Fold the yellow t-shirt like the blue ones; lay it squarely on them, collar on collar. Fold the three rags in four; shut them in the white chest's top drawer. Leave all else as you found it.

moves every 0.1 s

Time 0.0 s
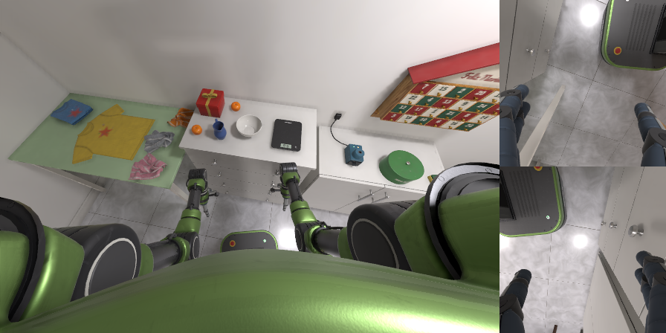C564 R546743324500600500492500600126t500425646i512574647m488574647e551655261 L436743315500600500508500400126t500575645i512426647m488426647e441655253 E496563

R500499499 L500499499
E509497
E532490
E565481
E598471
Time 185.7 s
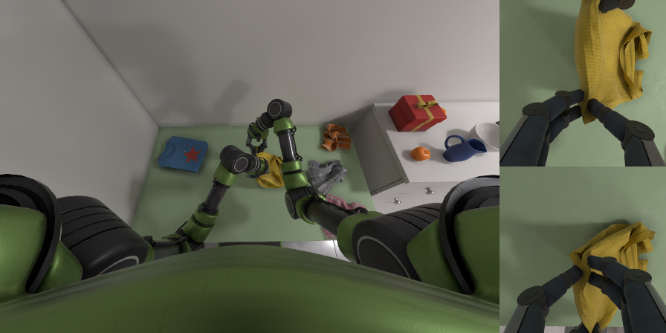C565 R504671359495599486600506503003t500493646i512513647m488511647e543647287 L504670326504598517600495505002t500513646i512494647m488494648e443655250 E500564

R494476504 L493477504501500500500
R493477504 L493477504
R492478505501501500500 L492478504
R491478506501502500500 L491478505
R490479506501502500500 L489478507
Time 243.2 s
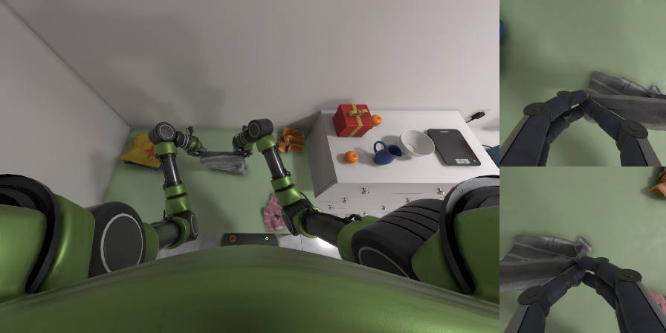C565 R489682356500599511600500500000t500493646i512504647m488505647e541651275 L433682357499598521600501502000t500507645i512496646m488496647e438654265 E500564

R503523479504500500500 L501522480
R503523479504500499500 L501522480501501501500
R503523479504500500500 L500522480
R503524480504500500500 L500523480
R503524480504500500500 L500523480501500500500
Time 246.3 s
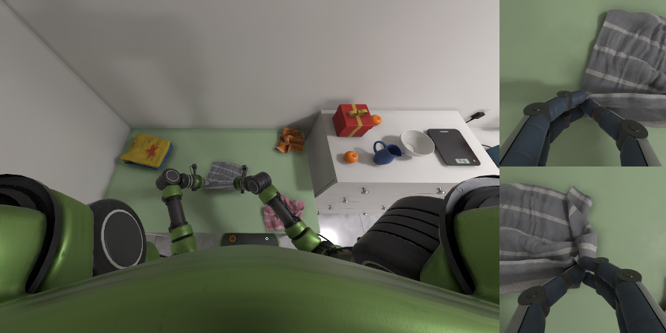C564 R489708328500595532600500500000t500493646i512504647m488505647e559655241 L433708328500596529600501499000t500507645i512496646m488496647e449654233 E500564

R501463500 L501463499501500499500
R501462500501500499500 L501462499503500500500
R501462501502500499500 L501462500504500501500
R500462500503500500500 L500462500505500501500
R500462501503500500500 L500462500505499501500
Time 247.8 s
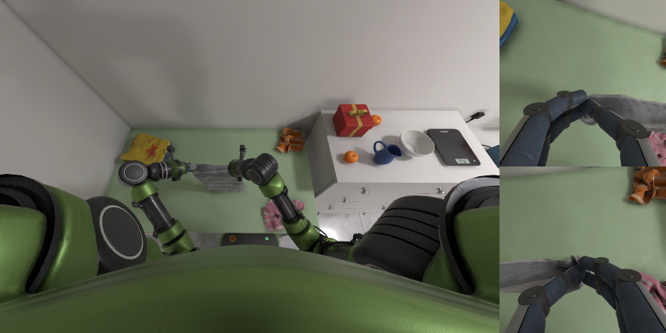C564 R488661329500590544600500500000t500493646i512504647m488505647e554655247 L434659329514586548598481507000t500507645i512496646m488496647e451654236 E500564

R501476496505500500500 L499470497506495485500
R501480496505500500500 L499474496505495487500
R500484497 L500480497504496489500
R500489498502500499500 L500486497503498492500
R500493498 L500492498502499495500
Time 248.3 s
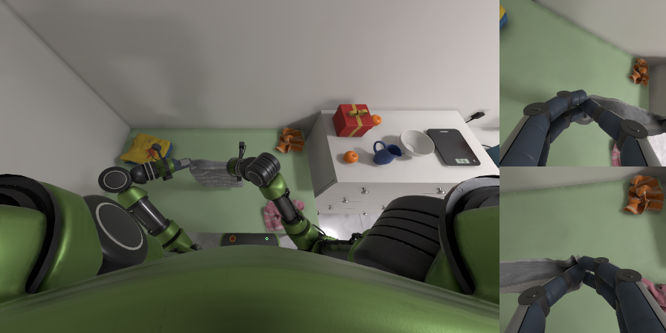C564 R488653328500587549600500500000t500493646i512504647m488505647e553655249 L433649328527579556592461511000t500507645i512496646m488496647e451654239 E500564

R501497499501500500500
R501499499
L501499499
hold
hold
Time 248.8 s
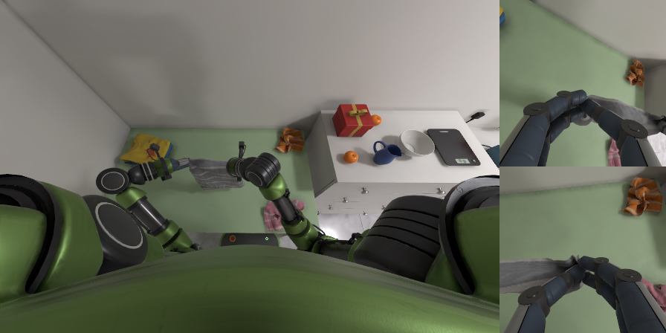C564 R488652328500587550600500500000t500493646i512504647m488505647e553655249 L433648328528578556591459511000t500507645i512496646m488496647e452654239 E500564

hold
L501500499
R501500499
hold
L501499499
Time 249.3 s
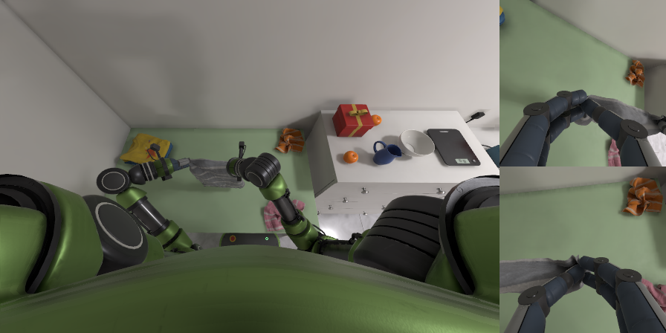C564 R489652328500587550600500500000t500493646i512504647m488505647e553655249 L434648328528578556591459511000t500506645i512496646m488496647e452654238 E500564

hold
hold
hold
hold
hold
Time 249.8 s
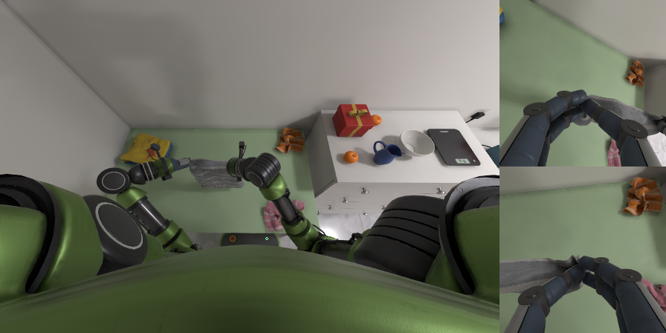C564 R489652328500587550600500500000t500493646i512504647m488505647e553655249 L434648328528578556591459511000t500506645i512496646m488496647e452654238 E500564

hold
hold
hold
hold
hold
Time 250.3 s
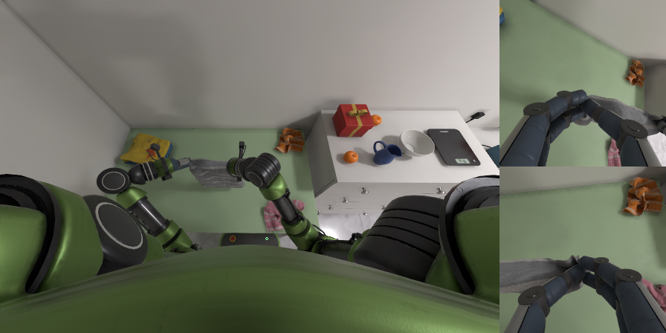C564 R489652328500587550600500500000t500493646i512504647m488505647e553655249 L434648328528578556591459511000t500506645i512496646m488496647e452654238 E500564

hold
hold
hold
hold
hold
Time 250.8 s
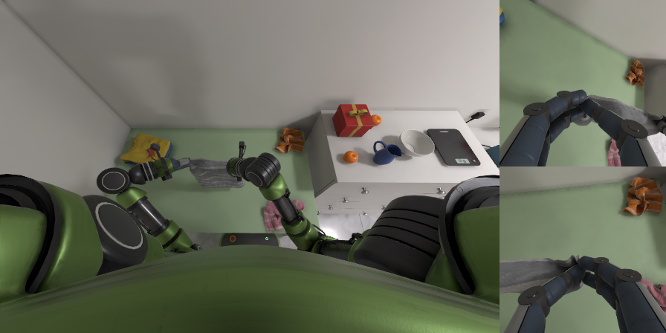C564 R489652328500587550600500500000t500493646i512504647m488505647e553655249 L434648328528578556591459511000t500506645i512496646m488496647e452654238 E500564

hold
hold
hold
hold
hold
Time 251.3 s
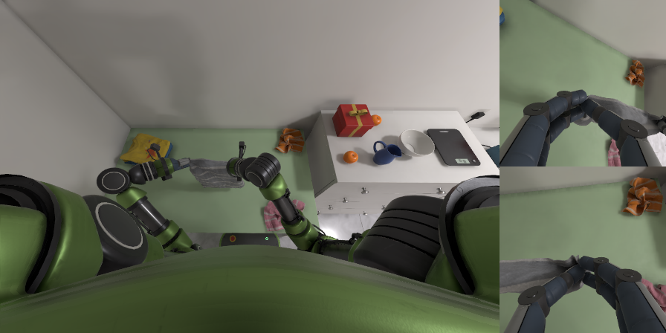C564 R489652328500587550600500500000t500493646i512504647m488505647e553655249 L434648328528578556591459511000t500506645i512496646m488496647e452654238 E500564

hold
hold
hold
L500500499500500501500
R501502499 L500502499500501503500
R501504500499500500500 L501504500501501505500
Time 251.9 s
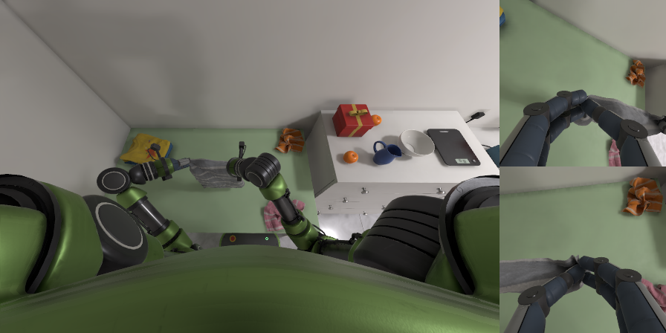C564 R489652328500587550600500500000t500493646i512504647m488505647e553655249 L434648328527578556591460510000t500506645i512496646m488496647e452654238 E500564

R501508501498500500500 L501507501501502508500
R501510503497500500500 L501510503501504512500
R501513506496500500500 L500513506501505515500
R501514509496500500500 L500514508502506517500
R501514512495500500500 L501514511501505517500
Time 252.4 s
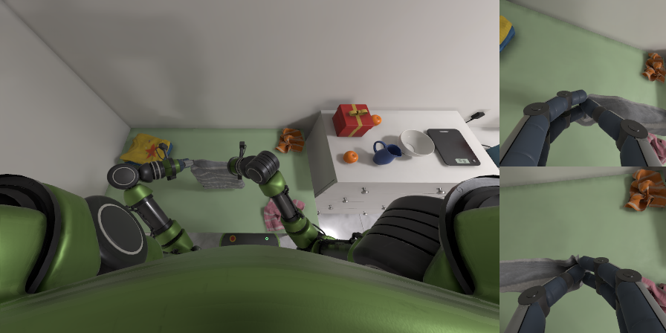C564 R489657330500589546600500500000t500493646i512504647m488505647e553655249 L434653330516581556597478504000t500507645i512496646m488496647e451654237 E500564

R501513513495500500500 L501513513500505516500
R501511517495500500500 L501511517498503512500
R501510521494500500500 L501509520495501508500
R501509526493500500500 L501508525493499505500
R501508529493500500500 L500508529493499504500
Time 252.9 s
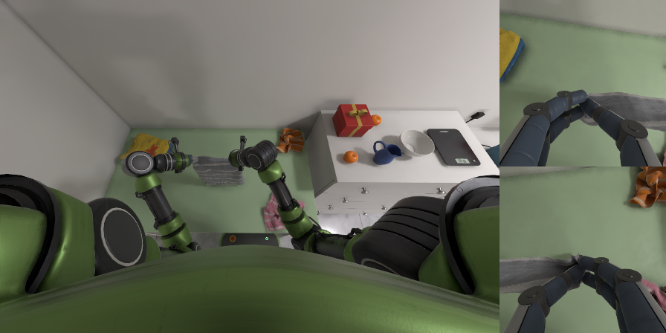C564 R489663338500593538600500500000t500493646i512504647m488505647e548655256 L434659339504586552600495500000t500507645i512496646m488496647e446655242 E500564

R501508531493500500500 L500508532493499503500
R501508531493500500500 L501508532493499503500
R501508530494500500500 L501508530492499503500
R501509528495500500500 L501509528492499502500
R502511526495500500500 L500511526492499501500
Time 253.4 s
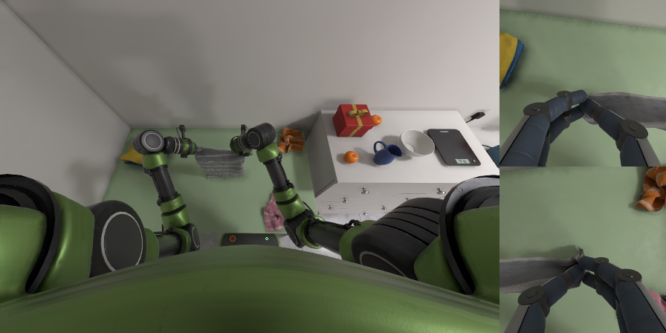C565 R489667352500596528600500500000t500493646i512504647m488505647e542653268 L434663352499591541600500502000t500507645i512496646m488496647e440655257 E500564

R502513525496500500500 L500513525492500500500
R501514525496500500500 L500514525492501500500
R501514525496500500500 L500515525492501500500
R501515524496500500500 L500517524492500500500
R501516523496500500500 L500518524492500500500
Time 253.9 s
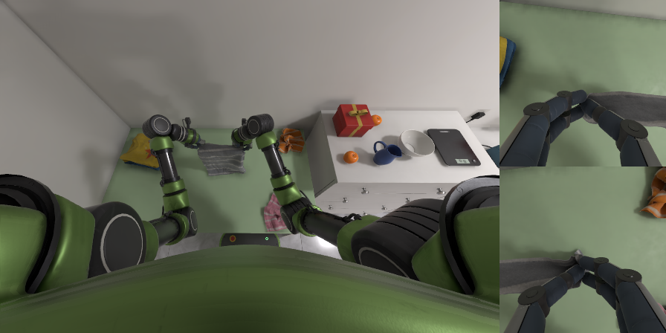C565 R489673363500598521600500500000t500493646i512504647m488505647e540650278 L434670364499596529600501501000t500507645i512496646m488496647e437652271 E500564

R501516522496500500500 L500519523492500500500
R502517522496500500500 L500519521492500500500
R501517520497500500500 L500519520493500500500
R501518520497500500500 L500520519495500500500
R501519518 L500521519496500500500
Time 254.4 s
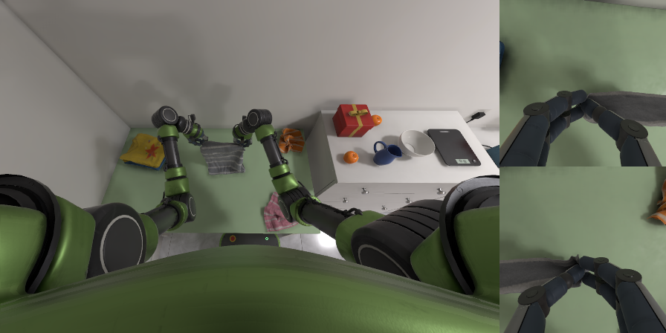C565 R489681373500599514600500500000t500493646i512504647m488505647e538646286 L434679373499598518600501500000t500507645i512496646m488496647e435649282 E500564

R501519518498500500500 L500522518496500500500
R501520517498500500500 L500523517496500500500
R501521517498500500500 L500523517497500500500
R501522516498500500500 L500524516497500500500
R502522515498500500500 L500524516497500500500
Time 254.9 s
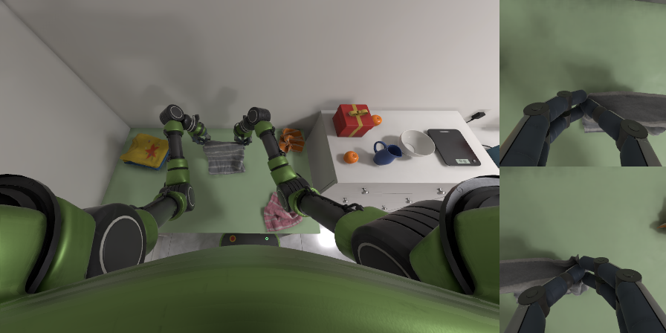C565 R489691381500599510600500499000t500493646i512504647m488505647e536642294 L434690381499599512600501500000t500506645i512496646m488496647e434645290 E500564

R501522515498500500500 L500525515497500500500
R501523514 L500525513497500500500
R501524513 L500525513
R501524512501500500500 L500525512
R501525511502500499500 L500526511500500501500
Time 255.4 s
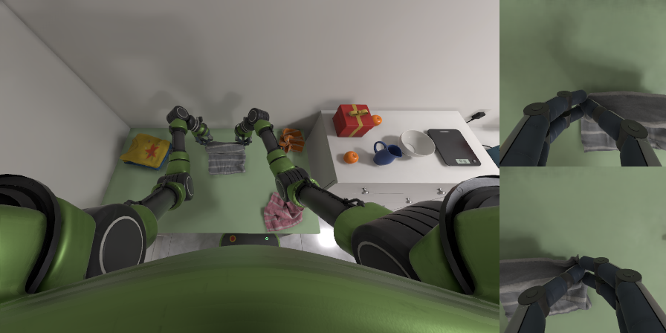C565 R489702387500600508600500499000t500493646i512504647m488505647e535637301 L434702388499600508600501500000t500506645i512496646m488496647e433640298 E500564

R501526511503500500500 L500526511
R501527510503500500500 L500526511
R501527510 L500526510501499501500
R502526509502501500500 L500524509
R502523507502501500500 L500522507
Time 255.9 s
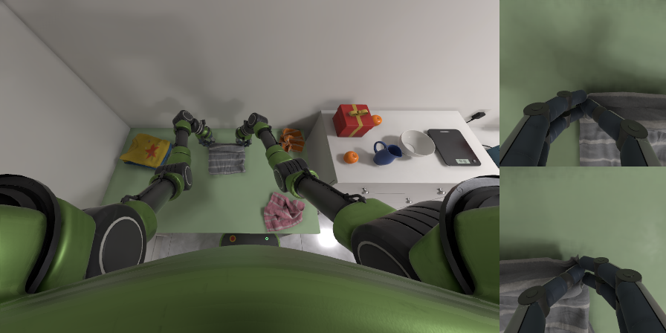C565 R489714393500599511600500499000t500493646i512504647m488505647e533631308 L434714393498600508600502500000t500506645i512496646m488496647e432635306 E500564

R501518505 L500517505
R501512503502500500500 L500512503
R501507500
hold
hold
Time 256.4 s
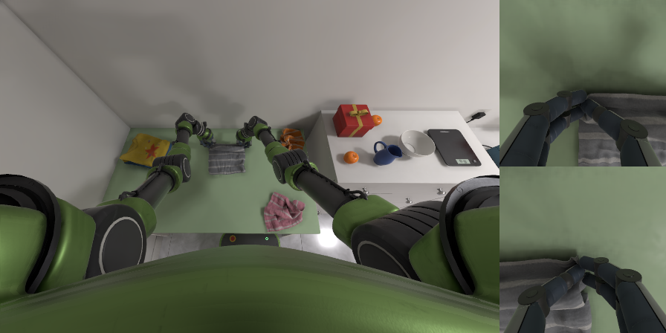C565 R489720394500599513600500498000t500493646i512504647m488505647e531627312 L434719395498600508600502500000t500506645i512496646m488496647e431631311 E500564

R501498498
hold
Lt500484492m500512494
R502499499t500509495i500494496m500494496 L500499499t500491495i500505497m500505496
R503498499t500495499i500507499m500507499 L499498499t500506499i500492500m500492499
Rt500485500i500516500m500516500 L498498499t500515500i500483500m500484500
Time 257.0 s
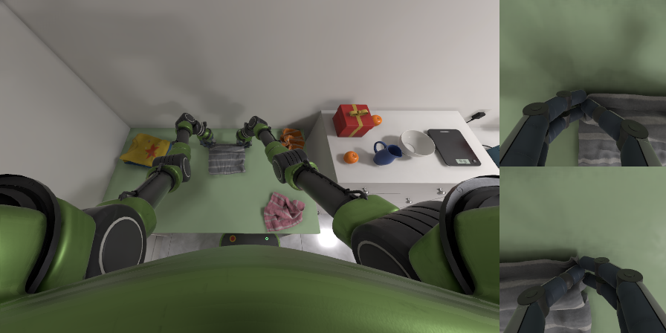C565 R489720395500599513600500498000t500493645i512505646m488506646e531626313 L434720395498600508600502500000t500507645i512495646m488494646e431630311 E500564

R503498499t500483500i500518500m500517500 L498498499t500517501i500482501m500482501
R503498499 L498498499t500513501i500487500m500487501
R503497499t500494500i500506500m500506500 L499497500t500506500i500494500m500494500
R503497499t500499500m500502500 L499497500t500501500
R503498499 L499498500
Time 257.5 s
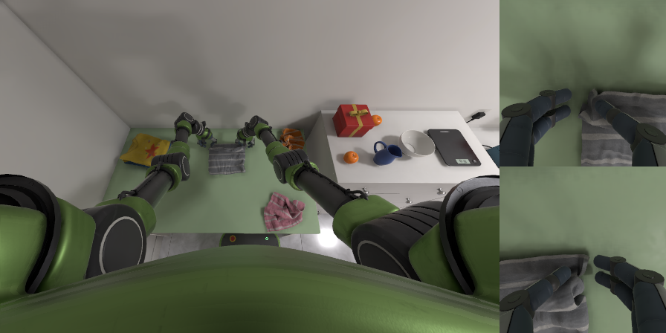C565 R490719395500599513600500498029t500476645i512522646m488522646e532627313 L433719396498600508600502500029t500524645i512478646m488478646e431630312 E500564

R503498499 L498498499
R503498499
hold
hold
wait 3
R501498498 L501498498
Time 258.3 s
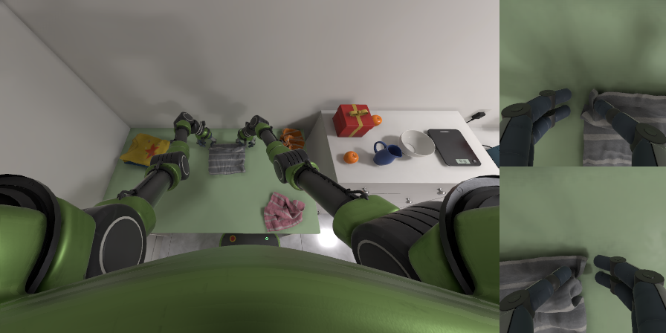C565 R491719396500599513600500498028t500477645i512522646m488522646e532627313 L432719396498600508600502500028t500523645i512478646m488478646e430629312 E500564

R501497498
hold
L501498498
hold
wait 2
R502495498 L500495499
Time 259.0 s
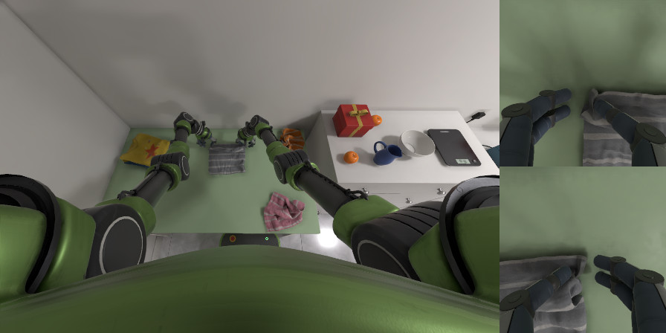C565 R491719396500599513600500498028t500477645i512522646m488522646e532627312 L432719396498600508600502500028t500523645i512478646m488478646e430629312 E500564

R503491499 L499491500
R504485500 L498485501
R504482501 L498481501
R504481501500502500500 L497480500500498500500
R505482499499504500500 L497482499500495500500
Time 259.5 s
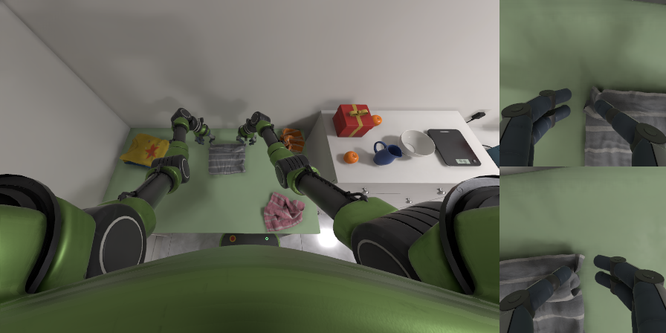C565 R492712396500599513600500497028t500477645i512522646m488522646e534630309 L431712397498600508600502502028t500523645i512478646m488478646e430631310 E500564

R505484498498508500500 L496485498499490500500
R505486496497512501500 L496487497498486499500
R505489494496514501500 L496488495498484499500
R505490493496515501500 L496489492498483499500
R505491490496515501500 L496490490498482499500
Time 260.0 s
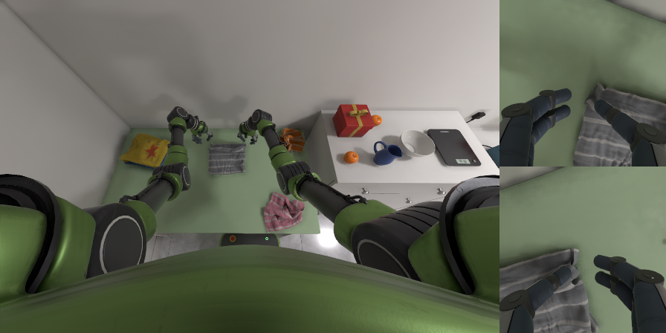C565 R494707394501600508598500478028t500477645i512522646m488522646e536634305 L429707395498600505597501524028t500523645i512478646m488478646e430635305 E500564

R505492488497515501500 L496492488498482498500
R505493486497515501500 L496493487498482498500
R505494485497515501500 L496494486498483499500
R504495485497514501500 L496495485498484499500
R504497485497512501500 L496496485498486499500
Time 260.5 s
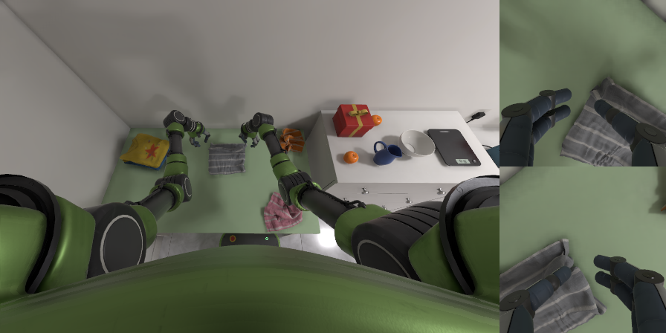C565 R496705389501600502590500457028t500477645i512522646m488522646e537640298 L426705389499600501587500549028t500523645i512478646m488478646e431641296 E500564

R503498487497510501500 L497497487499489499500
R502499489498507501500 L498499490499492500500
R501499494499504500500
L500499497
hold
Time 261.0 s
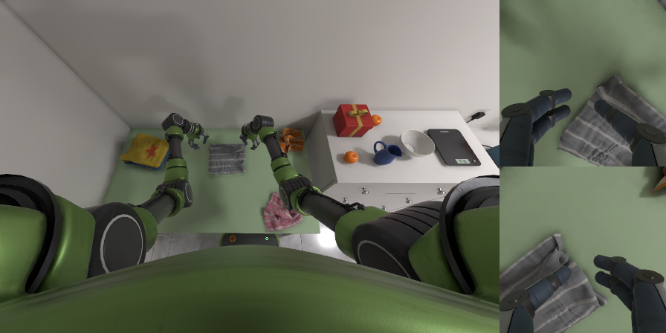C565 R497704386500600500586500449028t500477645i512522646m488522646e538642294 L426704386500600500582500557028t500523645i512478646m488478646e432644292 E500564

R501499499
hold
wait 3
R500500500 L500500500
hold
hold
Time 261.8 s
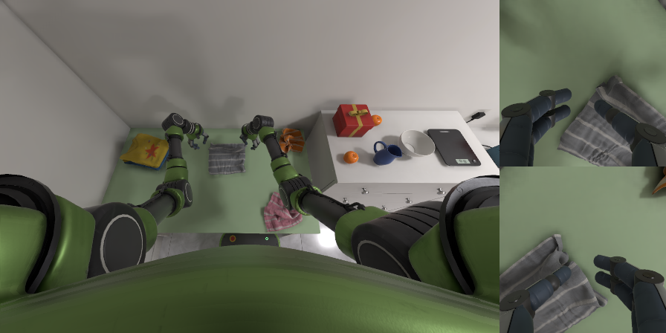C565 R497705386500600500586500449028t500477645i512522646m488522646e538642294 L425705386500600500583500556028t500523645i512478646m488478646e432644292 E500564

hold
hold
R502499499 L502499499 B500501500
R503499499 L503499499 B500502500
R504499499 L504499499 B500503500
R505499498 L505499498 B500505500
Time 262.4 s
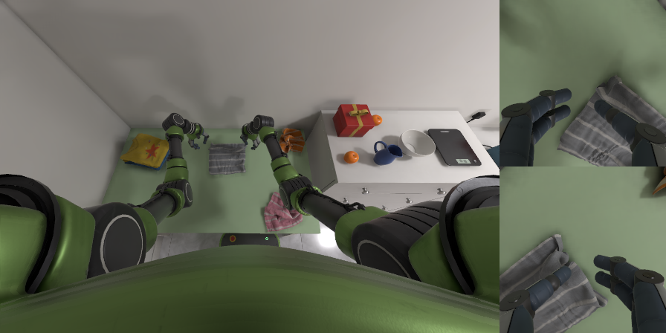C565 R497705386500600500586500449028t500477645i512522646m488522646e538642294 L426705387500600500583500556028t500523645i512478646m488478646e432644292 E500564

R507500498 L507499498 B500507500
R509500498 L509499498 B501508499
R510499499 L510499498 B501509499
R513499499 L512499498 B500511499
R514499499 L514500498 B500512500
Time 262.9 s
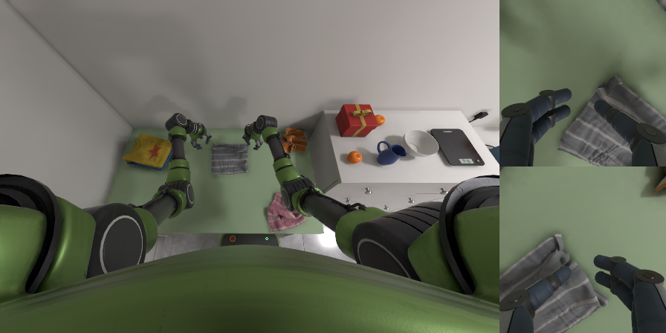C565 R501705385500600500586500449028t500477645i512522646m488522646e540643293 L430704386499600500583500556028t500523645i512478646m488478646e433645291 E500564

R515499498 L515499498 B501513500
R516499498 L516499498 B501514499
R517500498 L517499498500499500500 B500515499
R517499498 L518499498 B500515499
R518499498 L518499497 B501516499
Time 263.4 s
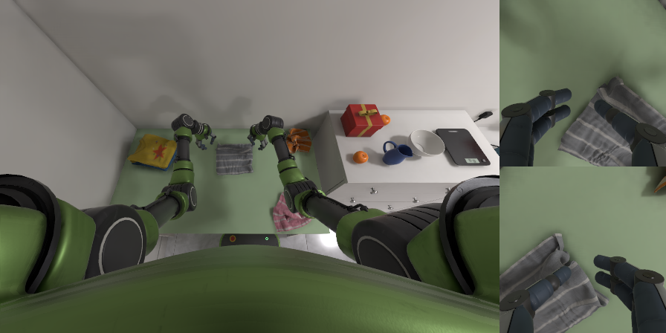C565 R508705385500600500586500450028t500477645i512522646m488522646e543644291 L437705386499600500582501557028t500523645i512478646m488478646e436645290 E500564

R519499499 L519499498 B501516499
R519500499500499500500 L519500498 B501516499
R519499499 L519500498 B501516499
R519499498 L519499497 B501517499
R519499498 L519499498 B500517500
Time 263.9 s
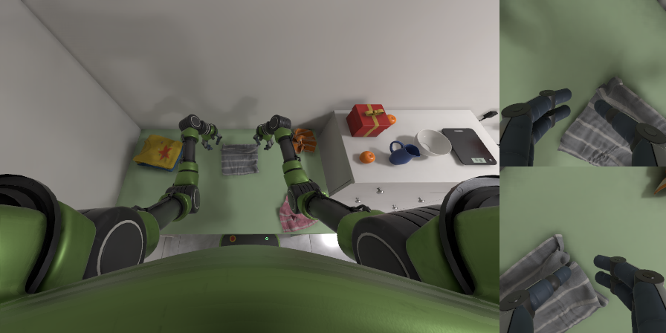C565 R516705385500600500587500450028t500477645i512522646m488522646e546645290 L445705385499600500582501557028t500523645i512478646m488478646e438646289 E500564

R518499498 L518499498 B500516500
R517499498 L517498498 B501515499
R517499499 L517498498 B501514499
R516500499 L516499499 B500513499
R515499499 L515500498 B500512499
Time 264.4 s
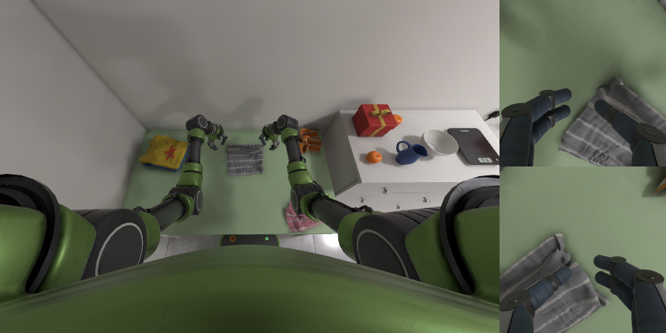C565 R524705385500600500587500450028t500477645i512522646m488522646e548646289 L453704385499600500582501557028t500523645i512478646m488478646e441647288 E500564

R513499498 L513499498 B501511499
R511499498 L511499498 B501510500
R510500498 L510499499 B500508500
R509500499 L508499499 B500507500
R507499498 L507499498 B500505500
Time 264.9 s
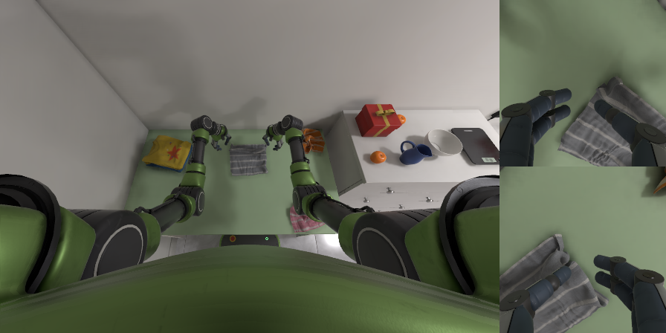C565 R529705384500600500587500450028t500477645i512522646m488522646e550646289 L458705384499600500582501557028t500523645i512478646m488478646e443647288 E500564

R505499499 L505499498 B500504500
hold
L502499499
hold
hold
